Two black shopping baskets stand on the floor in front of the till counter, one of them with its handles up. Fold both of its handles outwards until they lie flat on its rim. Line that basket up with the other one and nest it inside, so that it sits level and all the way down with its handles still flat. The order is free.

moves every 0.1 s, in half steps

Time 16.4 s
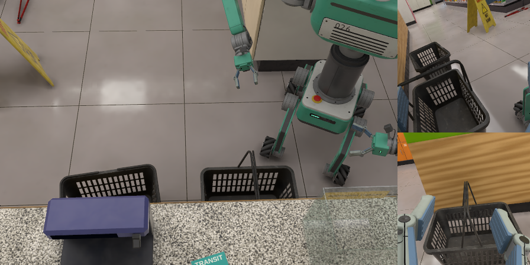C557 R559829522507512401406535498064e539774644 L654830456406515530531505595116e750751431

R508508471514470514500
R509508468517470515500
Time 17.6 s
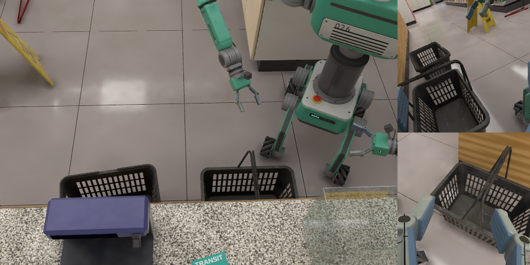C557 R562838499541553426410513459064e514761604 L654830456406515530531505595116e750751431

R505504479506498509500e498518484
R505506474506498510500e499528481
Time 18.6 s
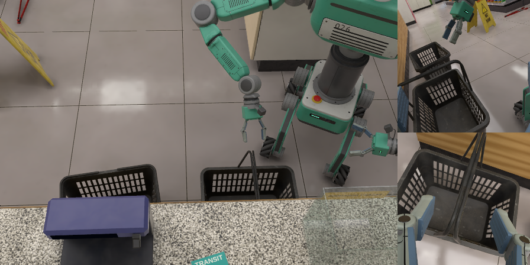C557 R566849467512568428401499483064e515784573 L654830456406515530531505595116e750751432

R505508457496524500500
R504504477496516500500
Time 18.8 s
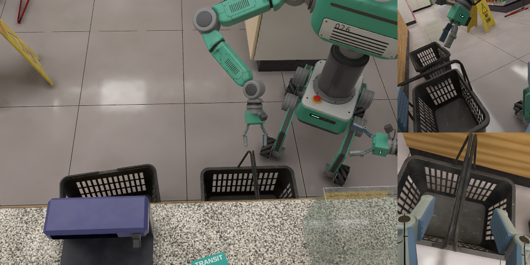C557 R566850462504567426400500494064e517789569 L654830456406515530531505595116e750751432

R503500490497508499500
hold
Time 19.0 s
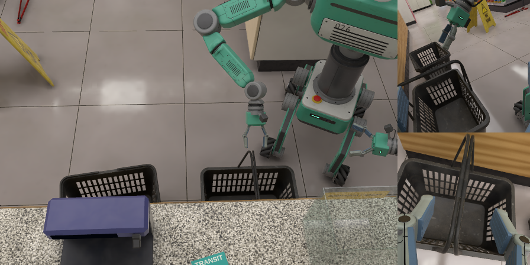C557 R566851461503566425400500496064e518790568 L654830456406515530531505595116e750751432

hold
hold
hold
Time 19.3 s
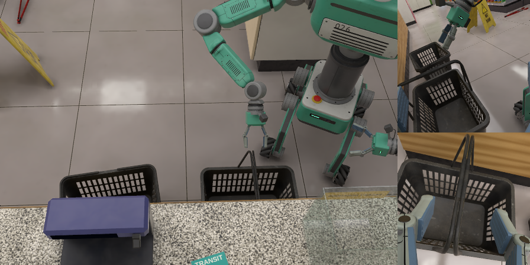C557 R566851461503566425400500496064e518790568 L654830456406515530531505595116e750751432

hold
R501496502
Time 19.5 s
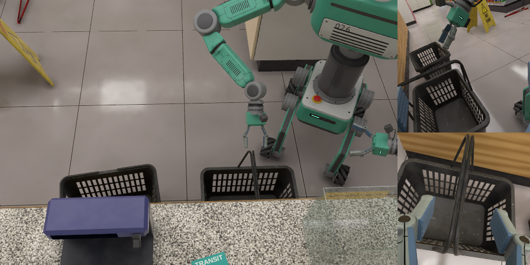C557 R566851461503566425400500496064e518790568 L654830456406515530531505595116e750751432

R501494502
hold
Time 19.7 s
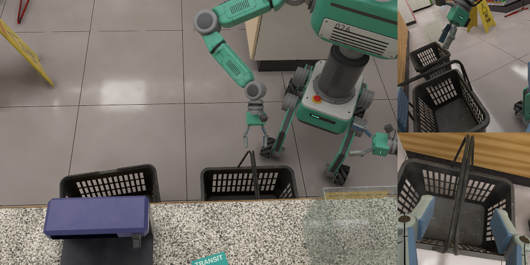C557 R566850461503566425400500496064e518790568 L654830456406515530531505595116e750751432

hold
R500500500
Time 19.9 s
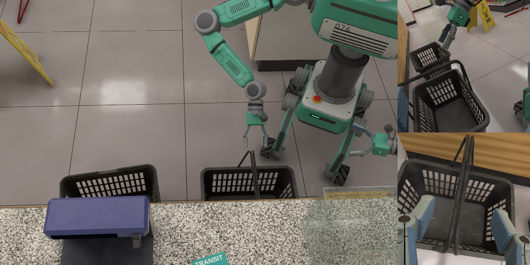C557 R566850461503566425400500496064e518790568 L654830456406515530531505595116e750751432

R502506493
R503516481
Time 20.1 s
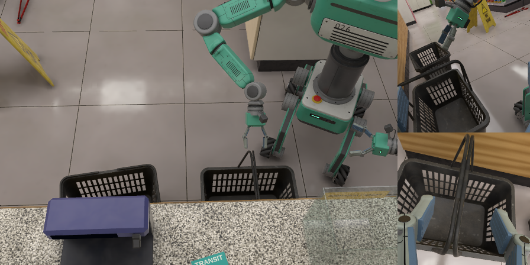C557 R566852460503566425400500496064e518791567 L654830456406515530531505595116e750751432

R504532462
R505548447e527538455
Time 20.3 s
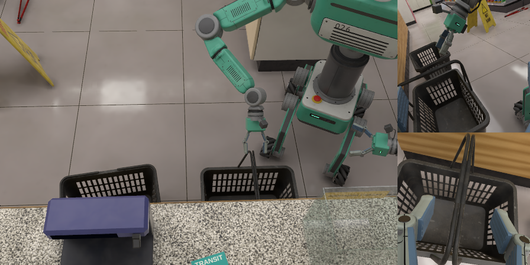C557 R567856455503566425400500496064e519793564 L654830456406515530531505595116e750751432

R504556440
R504556440
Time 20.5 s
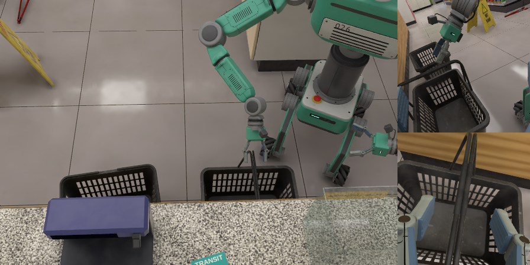C557 R567863448503566425400500496064e523797559 L654830456406515530531505595116e750751432

R504550445
R503544452
